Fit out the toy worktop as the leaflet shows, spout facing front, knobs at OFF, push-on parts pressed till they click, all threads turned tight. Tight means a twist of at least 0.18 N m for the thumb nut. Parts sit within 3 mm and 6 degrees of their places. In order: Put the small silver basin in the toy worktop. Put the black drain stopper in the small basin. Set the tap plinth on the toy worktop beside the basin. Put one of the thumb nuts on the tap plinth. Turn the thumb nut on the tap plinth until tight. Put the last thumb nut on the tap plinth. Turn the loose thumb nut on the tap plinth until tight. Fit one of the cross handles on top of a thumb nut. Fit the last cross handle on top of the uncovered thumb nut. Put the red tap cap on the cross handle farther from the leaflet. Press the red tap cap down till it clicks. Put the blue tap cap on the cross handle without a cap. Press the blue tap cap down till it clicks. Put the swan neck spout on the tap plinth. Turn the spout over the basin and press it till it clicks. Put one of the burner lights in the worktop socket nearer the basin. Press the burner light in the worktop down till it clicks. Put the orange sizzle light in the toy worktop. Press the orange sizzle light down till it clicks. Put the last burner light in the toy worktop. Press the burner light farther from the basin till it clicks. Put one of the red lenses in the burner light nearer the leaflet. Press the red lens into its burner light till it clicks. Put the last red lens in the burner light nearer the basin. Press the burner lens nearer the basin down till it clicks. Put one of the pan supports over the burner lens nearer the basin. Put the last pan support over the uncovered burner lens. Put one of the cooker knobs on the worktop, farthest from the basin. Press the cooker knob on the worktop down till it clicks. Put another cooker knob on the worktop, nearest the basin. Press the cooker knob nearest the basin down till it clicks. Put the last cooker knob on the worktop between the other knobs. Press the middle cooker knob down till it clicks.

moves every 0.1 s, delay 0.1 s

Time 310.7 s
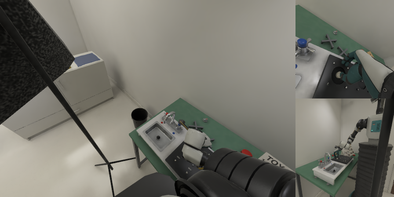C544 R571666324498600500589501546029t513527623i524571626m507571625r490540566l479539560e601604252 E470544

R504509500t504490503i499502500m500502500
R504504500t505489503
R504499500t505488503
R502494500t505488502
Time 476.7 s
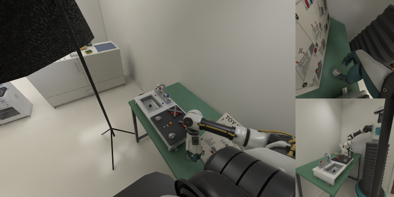C544 R562670312500600500499500400034t515522625i524571626m507571625r490541566l479539560e604590281 E470544

R499499500
hold
R499502500500499500500t500506500i500495500m500496501
R499508501500496500500
R499514501500494500500m500495500
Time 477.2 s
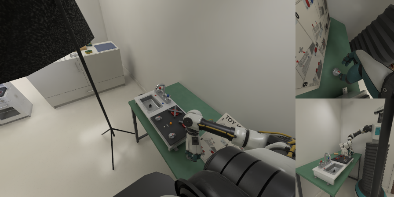C544 R563671312500600500501500400027t515526625i524567626m506568626r490541566l479539560e603594279 E470544

R499516501500493500500t501505499i500497499r500500499
R499516501500495499500t500501500i500499500r500499500
R499517500500497499500
R499515500
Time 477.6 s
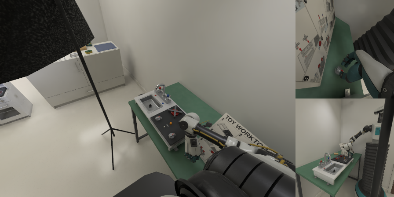C544 R563678312500600500507500400022t515529624i524565625m506566625r490540566l479539560e595607273 E470544

R499511500t500499500
R499505501
hold
hold
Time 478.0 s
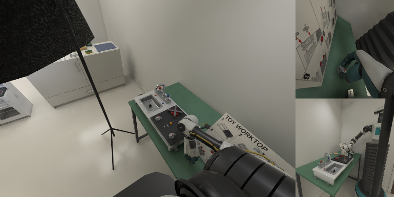C544 R563681312500600500508500400023t515528624i524565626m506566625r490540566l479539560e592611271 E470544

R499499500
hold
Rt500505500i500494500m500495500
hold
Rt500505500i500494500m500495500
Rt500505500i500494500m500495500
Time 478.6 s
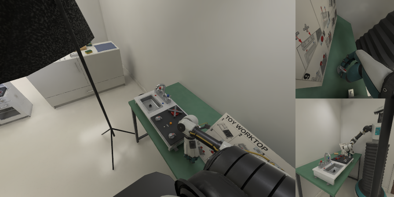C544 R563681312500600500508500400014t515532625i524560626m506561625r490540566l479539560e592611271 E470544

Rt500505500i500494500m500495500
Rt500500499i500499499m500495500
Rt500500499m500495500
Rt500508498i499494498m500498499
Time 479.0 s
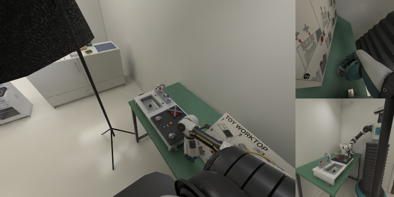C544 R563681312500600500508500400011t515532625i524558626m507557626r490540566l479539560e592611271 E470544

Rt501514497i499492498m499498498r500501498l500500498
Rr500500497l500500497
R499499500t501514496i498493498m499496498r500500497
R499496499t502514496i498492498m500494498r500500497l501500497
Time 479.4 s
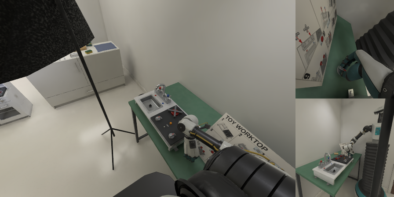C544 R563681312500600500508500400008t515534625i524557626m506557625r490540564l479539557e593611271 E470544

R499492500500501500500t502515495i498491497m500494497r500500497
R499489503502504497500t502511497i499493498m500495498r500500497l501501498
R498488506504507493500r500500497l500500498
R497488507506509491500m500496498l500500498
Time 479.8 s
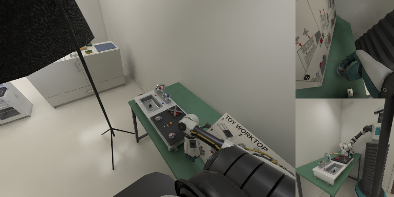C544 R563679313503600502505501400008t514534625i524556626m506557625r490540560l479539555e595608272 E470544

R497487509507511490500r500501497l500500498
R497486509508513489500
R497485509509514489500
R496484509509514489500r499501499l500501499
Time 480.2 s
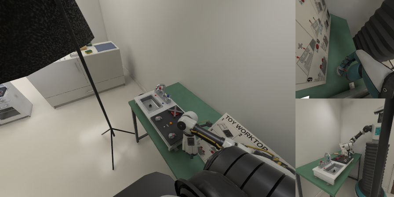C544 R563674316517598509490511401008t514534625i524556626m507557625r490541558l479539552e596606274 E470544

R496484508510515490500
R495484508510516490500
R495483507510516491500t503511497i498493497r500501499l500501499
R493482507510516491500
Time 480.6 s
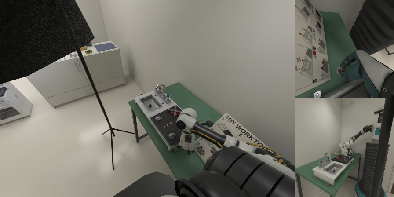C544 R562668320533593517473527407008t514534625i524556626m507557625r490541557l478540552e597604275 E470544

R493482507511517492500
R492482507511518492500
R492482506511519493500
R491482507512519494500
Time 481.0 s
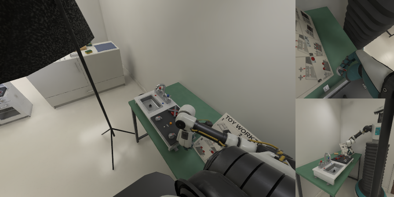C544 R560661323547586520457543421008t515534625i524556626m507557625r490542556l478541551e598602278 E470544

R491483509513520495500
R490483512514520496500
R489484514515521497500
R488484517516521499500
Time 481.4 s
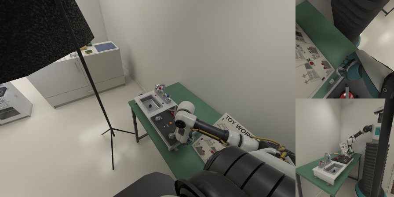C544 R558655327558579521442558443008t515534625i524556626m507557625r490542556l478541551e599599280 E470544

R487483519517522500500
R487482521517522502500
R486483521517523503500
R486483522517523504500
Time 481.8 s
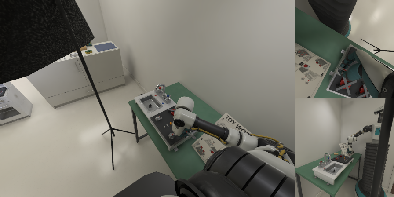C544 R554648334564575520429566477008t515534625i524556626m507557625r490542556l478541551e599598282 E470544

R484484522518524507500
R483486520517525509500
R481491518515526512500
R479499515512526515500
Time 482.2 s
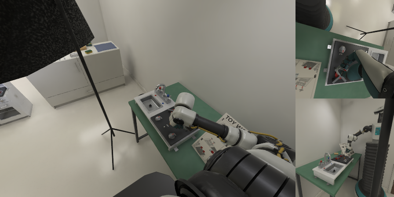C544 R549643342562577515422560517008t515534625i524556626m507557625r490542556l478541551e597599283 E470544

R479506512510525517500i498492497r500501500l500501500
R479512509507524518500
R480514507506523519500
R481513507504521518500t503511497m499497499
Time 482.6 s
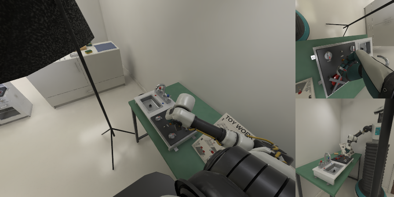C544 R541646346547588507422538550008t515534625i524556626m507557625r490543556l478542551e595604279 E470544

R482511506504520518500
R483509506503518517500
R485508505502516515500
R487506505502514514500
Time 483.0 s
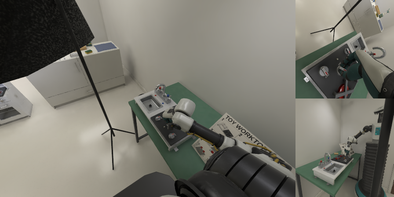C544 R534651348526597501431517570008t515534625i524556626m506557625r490543556l478542551e594608275 E470544

R488506504501513513500
R489505504501513513500
R489504504501512512500
R491502503501510510500
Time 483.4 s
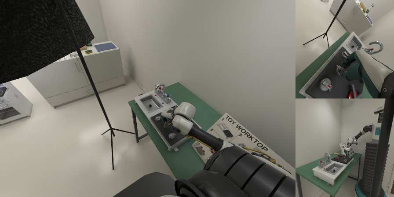C544 R529653350508600500443505582008t515534625i524556626m506557625r490543556l478542551e593610271 E470544

R493501502501507507500
hold
R498500500
R499499500500500500500
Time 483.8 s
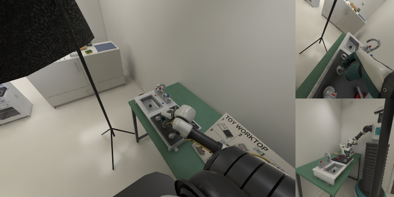C544 R527654351500600500450500586008t515534625i524556626m506557625r490543556l478542551e592611270 E470544

hold
hold
R498504501500503500500
R498509502499505500500
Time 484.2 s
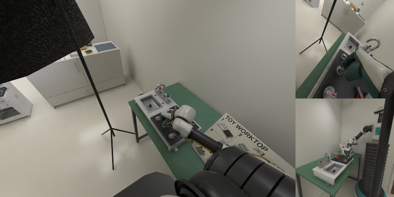C544 R527654351500600500450500587008t515534625i524556626m506557625r490543556l478542551e592612269 E470544

R497510502499505500500
R498506501
R498504500
R499504500
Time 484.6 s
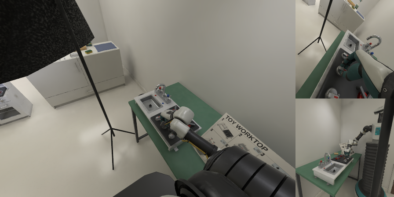C544 R527658351500600499454500589008t515534625i524556626m506557625r490543556l478542551e587617267 E470544

R499504500
R499503500
hold
hold
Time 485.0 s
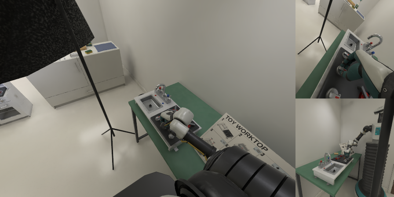C544 R526660351500600499454500589008t515534625i524556626m506557625r490543556l478542551e586618266 E470544

Rt502508498i499494498m500497499
Rt501503499i500498499m500499499
Rt500499500i500501500m500501500
R499499500t500497500i500503500m500503500
Rt500495500i500505500m500505500
Rt501487499i501516499m500513500r500499502l501498502
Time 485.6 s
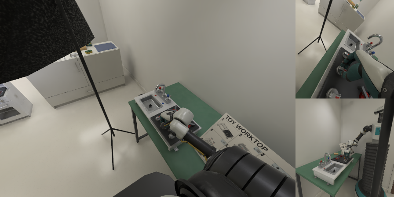C544 R527660352500600499454500589014t514531625i524559626m506560625r490543556l478542551e586618266 E470544

Rt501491500i500513500m500511500r500498506l501497504
Rr500499504l500498504
Rt500499500i499502500r500499503l500499503
Rt500501500r500500502
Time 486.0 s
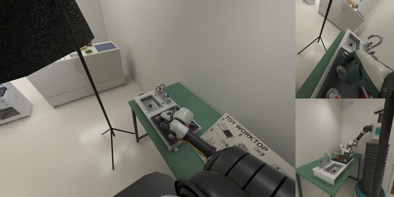C544 R527660351500600499454500589034t515522625i523571625m506571625r490541561l478539556e586618266 E470544

Ri500499500l501500502
Rr500500502
R498497500r500500502l500500502
R498491500r500500502l500500502
R498486502r500500502
R495487511r500500502l501500502
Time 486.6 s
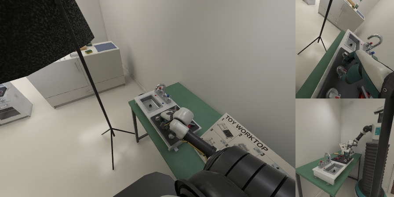C544 R526658352500600500454500589033t515523625i524571625m506571625r490541564l478539558e587616268 E470544

R491493521
R491499518r500499501
R495503509
R498505501501500499500
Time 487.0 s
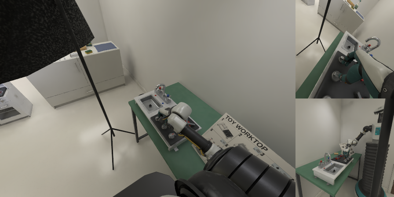C544 R524656357500600499454501589033t515523625i524571625m506571625r490540566l479539560e581620271 E470544

R499507499
R500512498
R501518499
R501519499
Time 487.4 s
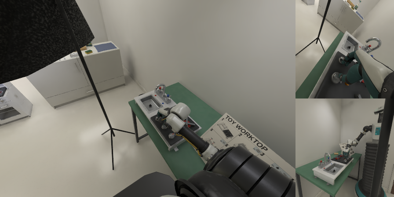C544 R524657358500600501454499589033t514523624i524571625m506571625r490540566l479539560e579622272 E470544

hold
hold
hold
R501510500t502493501i500507500m500506500
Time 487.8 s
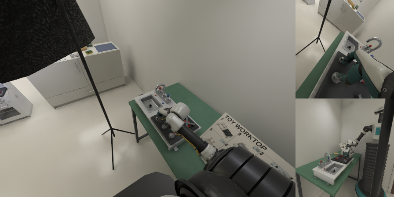C544 R524657359501600500454501589034t514522624i524571625m506571625r490540566l479539560e579622273 E470544

R501502499t502492501
R500496500t502491501
R500490498t501490501
R499476498t500494500
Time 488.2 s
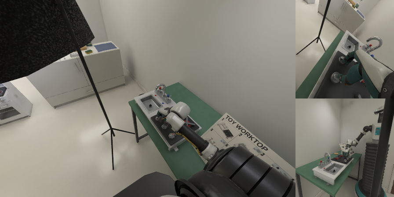C544 R524657358501600499454501589046t516516625i524577626m506577625r490540566l479539560e581620271 E470544

R498463497t499500500
R498456499t499503500
R499458500
R499466500
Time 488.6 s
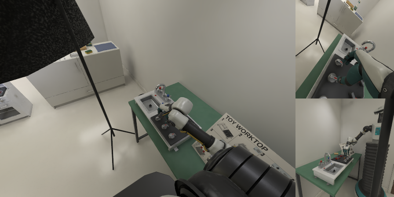C544 R524643358500600500454500589048t515515625i524577625m506577625r490540566l479539560e590610279 E470544

R498475500
R497486500
hold
hold
